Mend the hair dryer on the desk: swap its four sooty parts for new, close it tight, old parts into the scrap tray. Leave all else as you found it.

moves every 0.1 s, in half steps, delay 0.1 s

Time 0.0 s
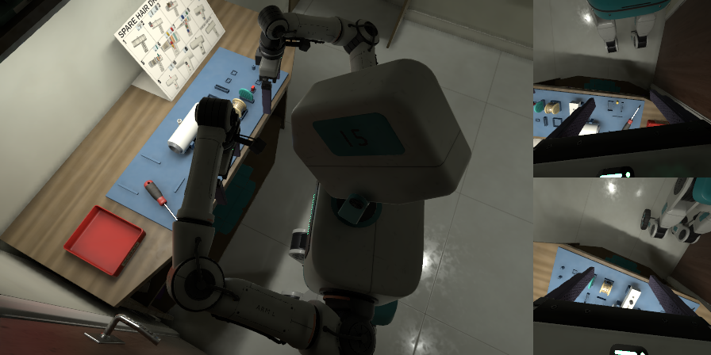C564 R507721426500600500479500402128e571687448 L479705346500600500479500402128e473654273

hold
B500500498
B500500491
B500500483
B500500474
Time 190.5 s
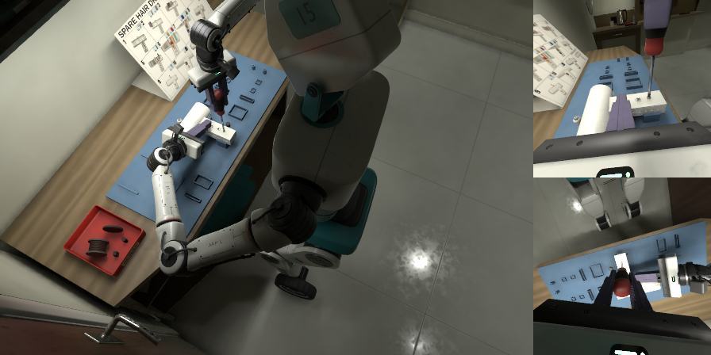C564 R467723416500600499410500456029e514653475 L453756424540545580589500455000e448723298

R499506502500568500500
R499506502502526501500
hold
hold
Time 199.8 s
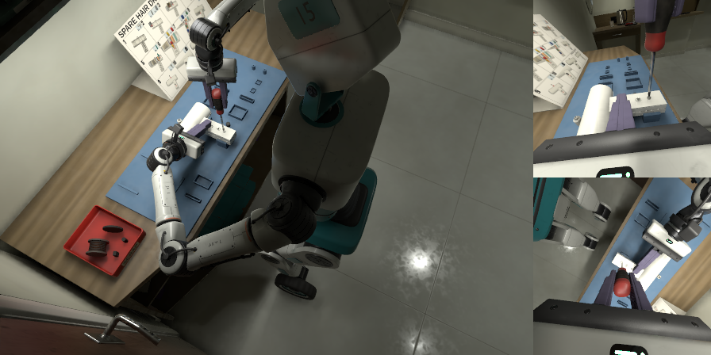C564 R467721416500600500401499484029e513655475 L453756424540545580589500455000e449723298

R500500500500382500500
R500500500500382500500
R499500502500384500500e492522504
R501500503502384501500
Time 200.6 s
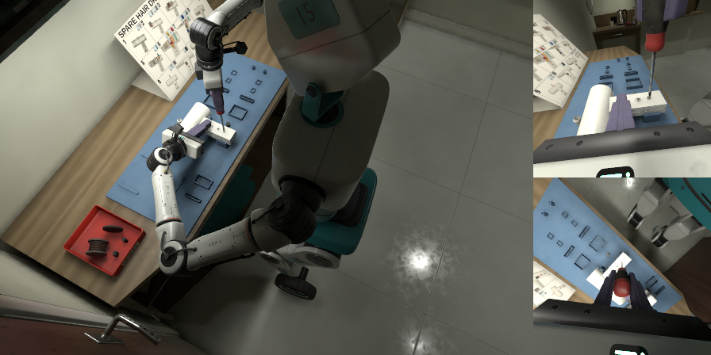C564 R467722416501600500521500402029e510665477 L453756424540545580589500455000e448723298

R500512500500546500500
R499508497500594500500
R499506497500614500500e507480497
R498506499500618500500
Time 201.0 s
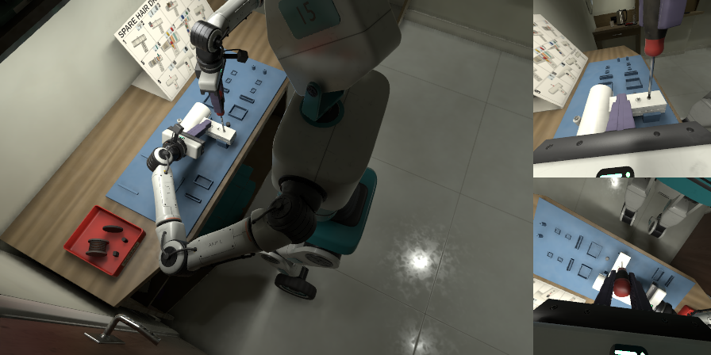C564 R467723416500600500466500406029e511662477 L453756424540545580589500455000e449723298

R498506499500618500500
R497506501499618502500e511478498
R497506501499618502500
R497506501499620502500e511474495
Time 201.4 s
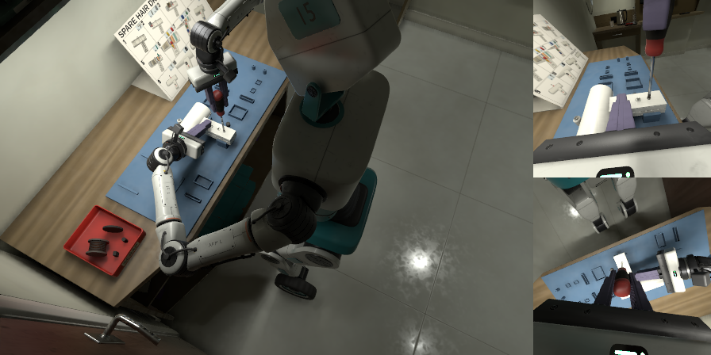C564 R467723416500600500406500466029e512657476 L453756424540545580589500455000e448723298

R497506501500620500500
R497506501500618500500
R499506502500618500500e511472491
R499506502500620500500
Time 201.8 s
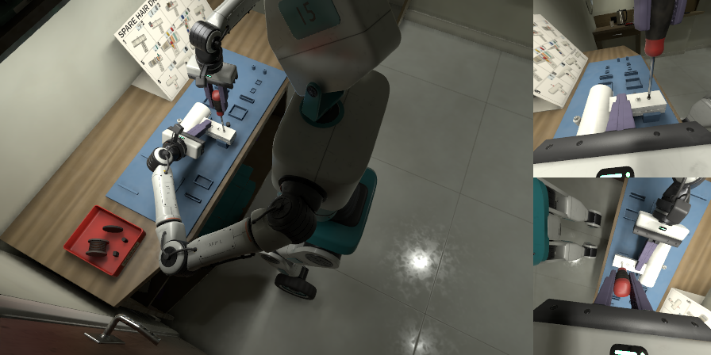C564 R466723416500600500414500552029e514651474 L453756424540545580589500455000e448723298

R499506502500620500500
R499506502500618500500
R499506502500618500500e511466483
R499506502500620500500
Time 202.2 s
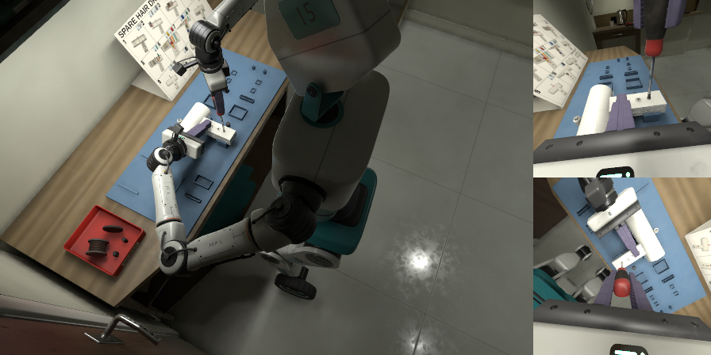C564 R466723416500600500486500599029e516645471 L453756424540545580589500455000e448723298

R499506502502620501500
R499506502502618501500
R501506503500618500500e514466476
R501506503500620500500
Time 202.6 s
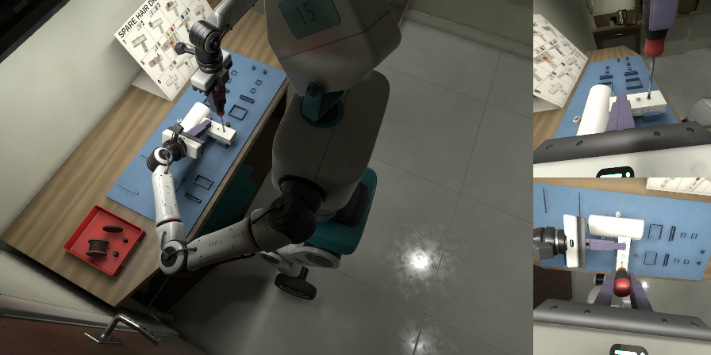C564 R466723416500600500568500574029e519638467 L453756424540545580589500455000e449723298

R502506501500620500500
R500506500501610498500
R500506500501570498500
hold
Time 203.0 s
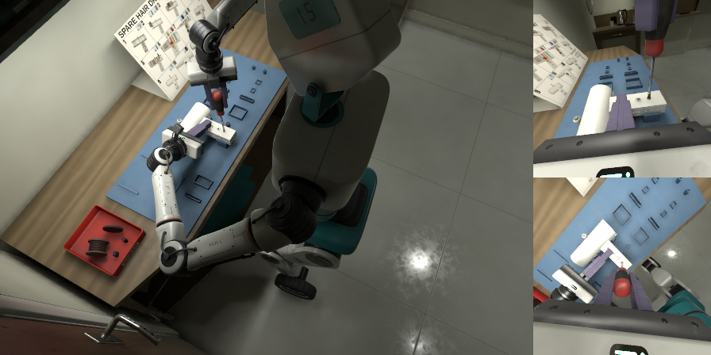C564 R466723416501600500600499509029e521632462 L453756424540545580589500455000e449723298

hold
hold
R499496502
R499488502500494500500
R500488500500452500500e500506510
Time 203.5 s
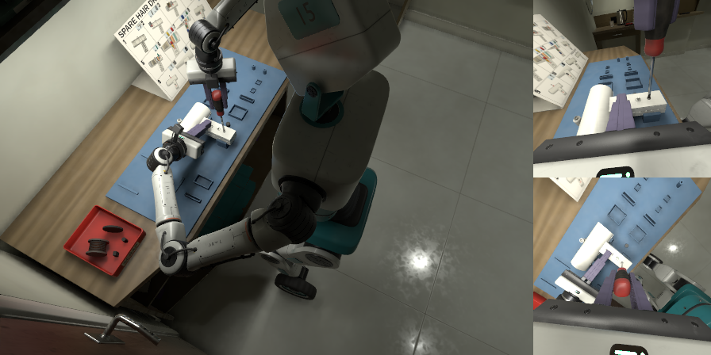C564 R466722417501600500600499509029e522632462 L453756424540545580589500455000e448723298

R500494500500406500500e493522522
R497500501500388500500
R497500501500384500500
R498500499500384500500
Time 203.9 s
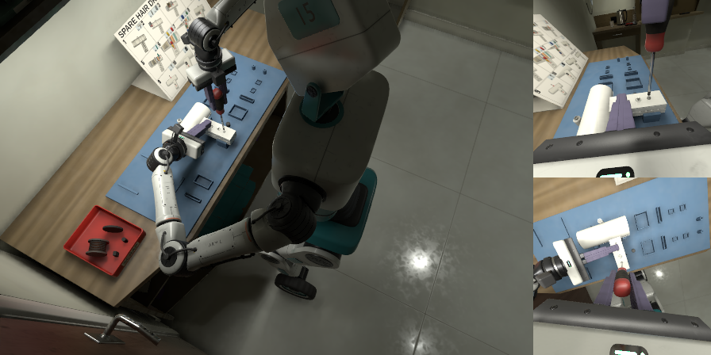C564 R466722417500600501564499577029e519638467 L453756424540545580589500455000e448723298

R501500498500384500500e488530521
R501502498500384500500
R500502500500382500500
R498500499500382500500e490528515
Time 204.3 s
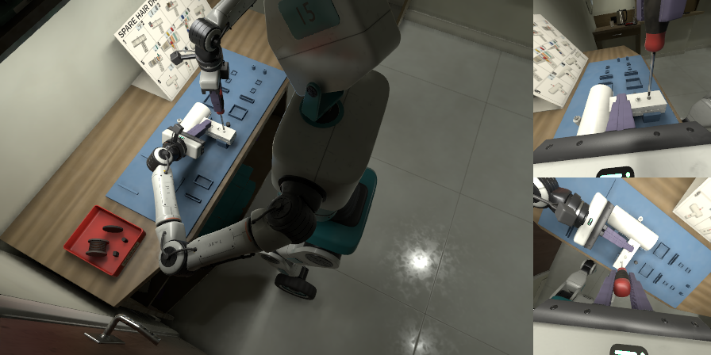C564 R466722416500600501481499598029e516646471 L453756424540545580589500455000e448723298

R498500499498384499500
R501500498500384500500
R500500500500384500500e492526512
R500500500500382500500
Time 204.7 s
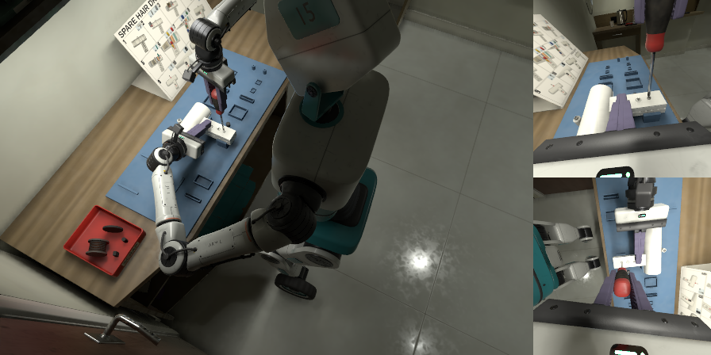C564 R466722416499600500412499548029e514652474 L453756424540545580589500455000e448723298

R500500500500382500500
R500502500500384500500e490526508
R503502499500384500500
R502500501500384500500
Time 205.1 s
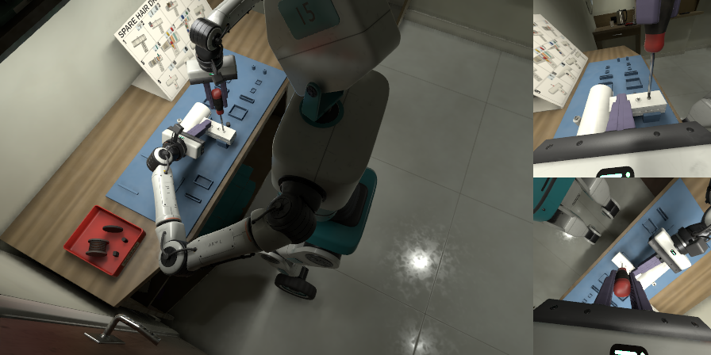C564 R467722416500600499407499462029e512658476 L453756424540545580589500455000e448723298

R502500501500382500500e493518503
R500500500501382498500
R500500500502384501500
R499500502502384501500
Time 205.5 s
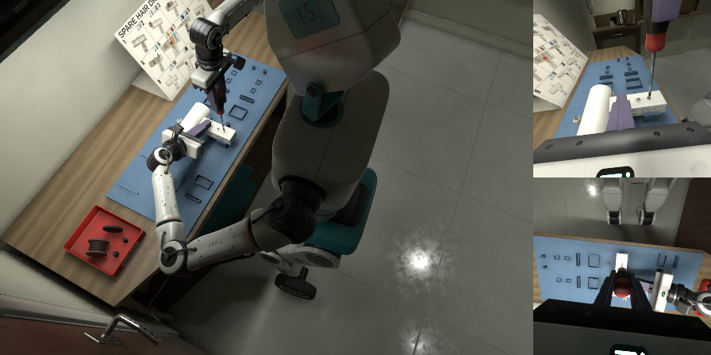C564 R467722416500600499471500404029e511663477 L453756424540545580589500455000e448723298

R501502503500390500500e495520504
R500510500500432500500
R499516502500484500500
R500512500500546500500
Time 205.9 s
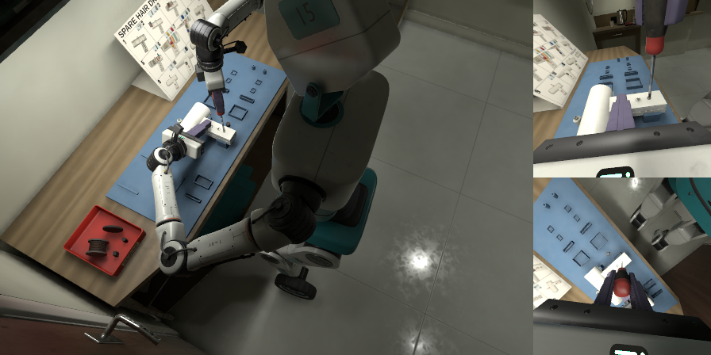C564 R467723416500600500521500402029e510666477 L453756424540545580589500455000e448723298

R499508497500594500500
R498506499500614500500e507480497
R498506499498618499500
R498506499498618499500
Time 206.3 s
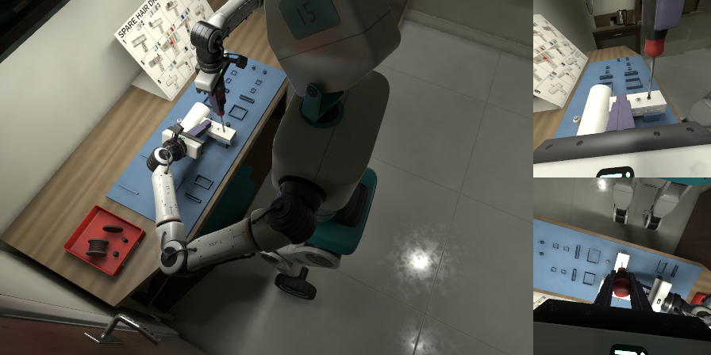C564 R467723416500600500446500416029e511662477 L453756424540545580589500455000e448723298

R498506499500618500500e508478498
R498506499500620500500
R497506501499620502500e511474495
R497506501499618502500
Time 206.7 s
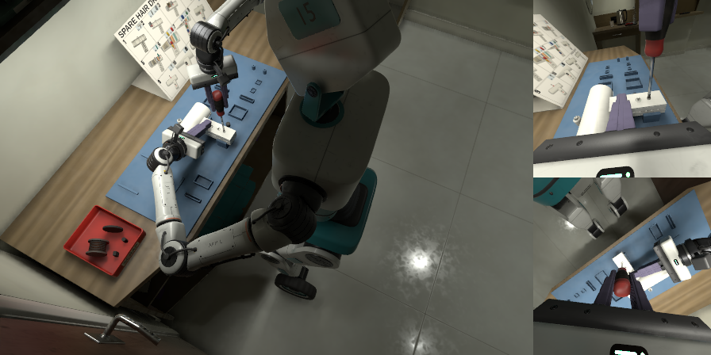C564 R467723416500600500401500488029e512657476 L453756424540545580589500455000e448723298

R497506501500618500500
R497506501500620500500e510472492
R498506503499620502500
R499506502499618502500
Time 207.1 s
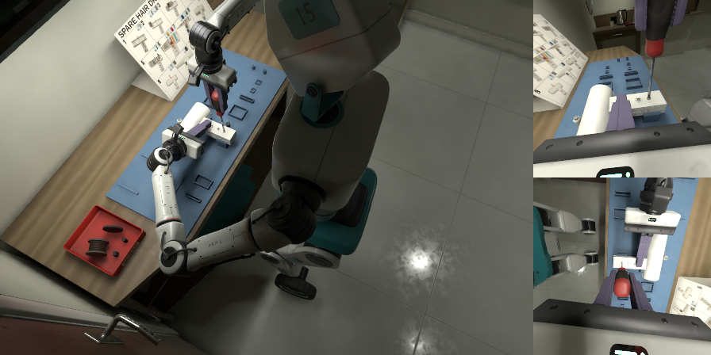C564 R466723416500600500428500569029e514652474 L453756424540545580589500455000e448723298

R499506502500618500500e511470488
R499506502500620500500
R499506502500620500500
R499506502500620500500
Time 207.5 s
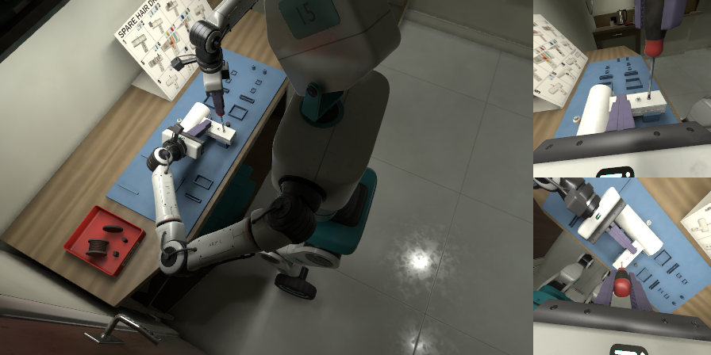C564 R466723416500600500508500600029e517645471 L453756424540545580589500455000e448723299

R499506502500620500500e512466479
R499506502500618500500
R499506502500618500500
R501506503500620500500
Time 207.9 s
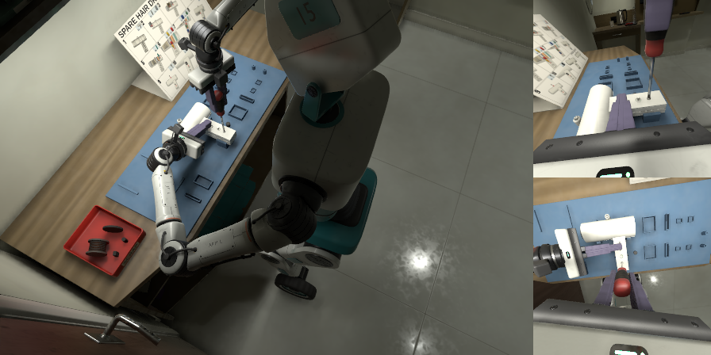C564 R466723417500600500582500557029e519639467 L453756424540545580589500455000e449723298

R500506500501612498500e513466470
R500506500501570498500
hold
R501506503500506500500
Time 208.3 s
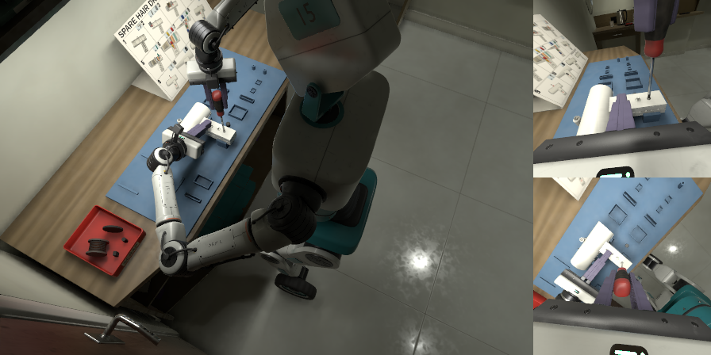C564 R467723416501600500600499508029e521634463 L453756424540545580589500455000e448723298

R501506503500502500500
R499504502
R500496500
R500488500500492500500
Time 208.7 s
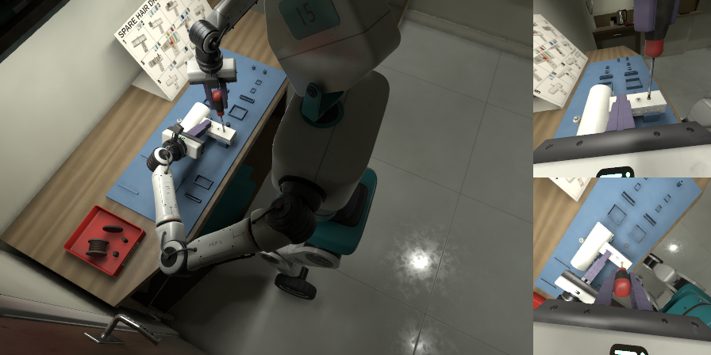C564 R467723417500600500600500507029e521634463 L453756424540545580589500455000e448723298

R500488500500452500500
R499494502500408500500
R499500502500388500500
R497500501500384500500e487530523
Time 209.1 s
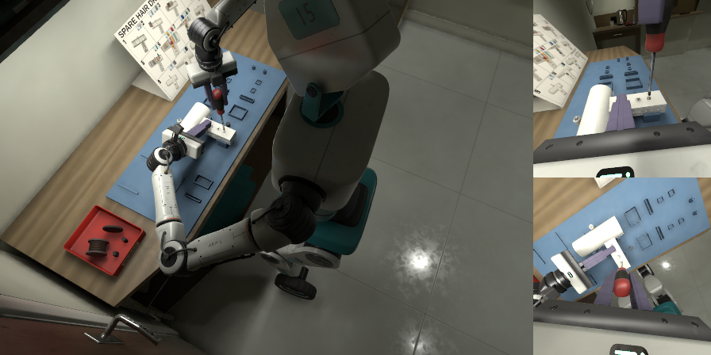C564 R466722417500600500580500561029e519639467 L453756424540545580589500455000e448723298

R498500499500382500500
R498500499500382500500
R498502499500384500500
R499502497500384500500e490526515
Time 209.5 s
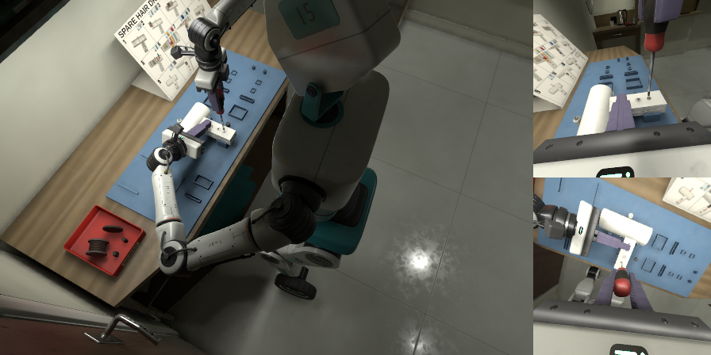C564 R466722416500600501503499600029e516646471 L453756424540545580589500455000e448723298

R501500498500384500500
R500500500500384500500
R500502500500382500500e492528512
R500500500500382500500
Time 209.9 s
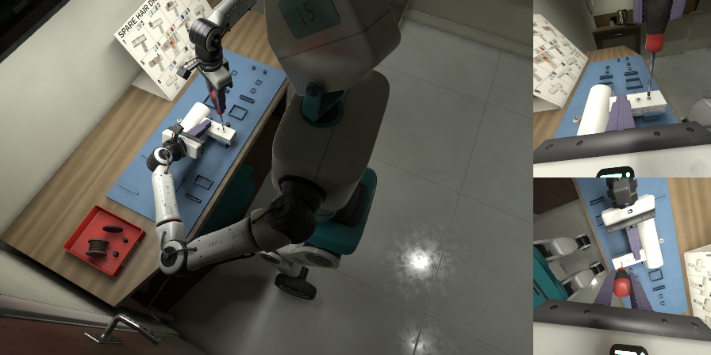C564 R466722416499600500425499566029e514652474 L453756424540545580589500455000e448723298

R501500498500384500500
R500500500500384500500e490526508
R500500500500382500500
R500500500500382500500e492522504
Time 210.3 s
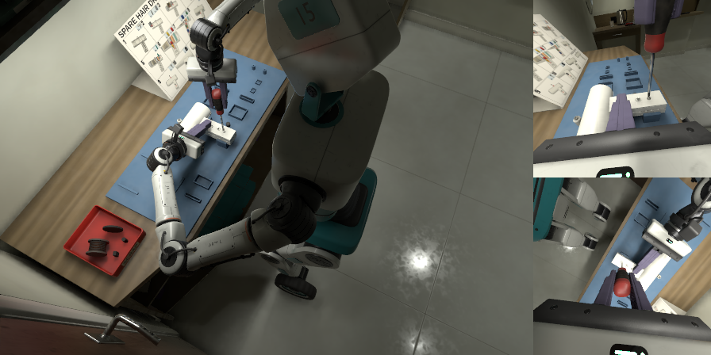C564 R467722416499600500401499483029e512658476 L453756424540545580589500455000e448723298

R500502500501384498500
R502500501501384498500
R502500501500384500500e494522505
R502500501500384500500
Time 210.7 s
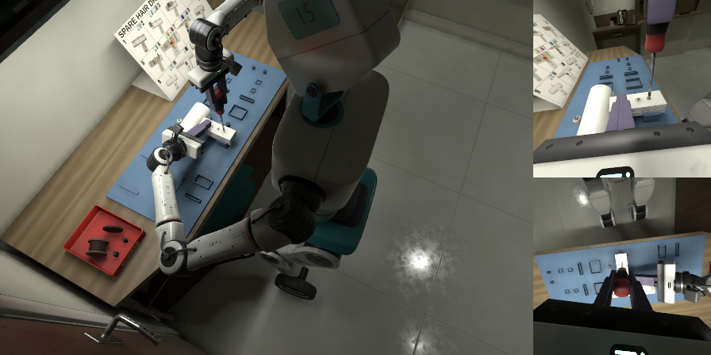C564 R467722416500600499450499413029e511663477 L453756424540545580589500455000e448723298

R500500500500382500500
R498502499500390500500e494516501
R499510502502432501500
R500516500502484501500
